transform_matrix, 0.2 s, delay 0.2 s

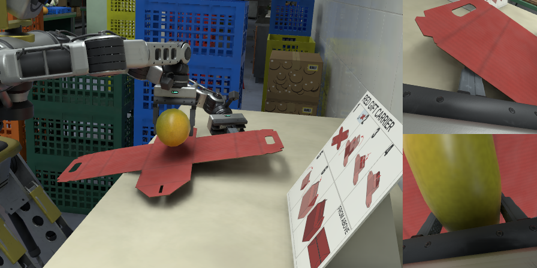R 453 62 886, 1 -11 -99, -99 -13 0, 83. L 626 192 828, 46 -82 -35, -87 -49 0, 0. Base. Camera 690 -1240 1266, -12 95 -28, 99 14 5
right matrix: 0.126 -0.992 0.015 0.453 -0.985 -0.127 -0.114 0.062 0.115 0.000 -0.993 0.886; gripper: 0.083
left matrix: 0.171 -0.871 0.460 0.626 -0.300 -0.491 -0.818 0.192 0.938 0.002 -0.345 0.828; gripper: 0.000
base: 0.000 0.000 0.000

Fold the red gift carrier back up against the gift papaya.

right matrix: 0.118 -0.993 0.014 0.451 -0.985 -0.119 -0.127 0.061 0.128 0.001 -0.992 0.864; gripper: 0.079
left matrix: 0.171 -0.872 0.459 0.625 -0.300 -0.490 -0.819 0.192 0.938 0.002 -0.346 0.828
